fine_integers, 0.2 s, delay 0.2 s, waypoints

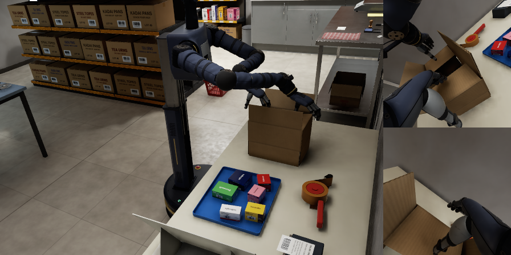R 685 -194 1004, 12 -2 -99, 98 -16 12, 96, tips 15 -9 124, 21 106 124, 4 106 125, -12 107 122, -28 104 102. L 433 -151 999, 0 0 -100, -97 22 -1, 96, tips 15 12 123, 21 -105 124, 4 -105 125, -13 -107 122, -28 -104 102. Base. Camera 707 -1684 1786, -34 80 -49, 93 35 -9
68537,-19424,100396,23151,19754,1181,9600,1458,-924,12392,2126,10579,12419,403,10611,12536,-1246,10667,12162,-2799,10441,10219,43254,-15108,99869,-19576,24563,-107,9600,1516,1223,12301,2125,-10501,12431,425,-10511,12504,-1266,-10692,12150,-2757,-10434,10219,0,0,0

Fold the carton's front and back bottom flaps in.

68330,-19377,101206,23102,19687,1278,9600,1496,-1199,12308,2119,10622,12393,375,10592,12507,-1237,10635,12195,-2801,10456,10219,43496,-15230,100443,-19536,24519,-182,9600,1523,1221,12311,2098,-10511,12407,426,-10566,12479,-1264,-10753,12185,-2838,-10401,10227,-18,0,-5
